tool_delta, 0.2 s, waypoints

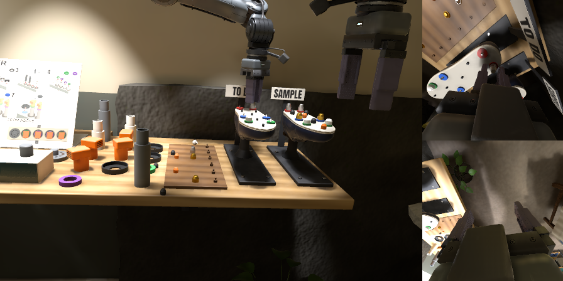R 245 60 521, 0 100 0, 8 0 -100, 94. L 143 150 1042, 0 100 0, 66 0 75, 24. Base. Camera 345, 2 27 96, 100 -6 0

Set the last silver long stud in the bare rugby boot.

R500500500 L515484488500500475500 B500500500
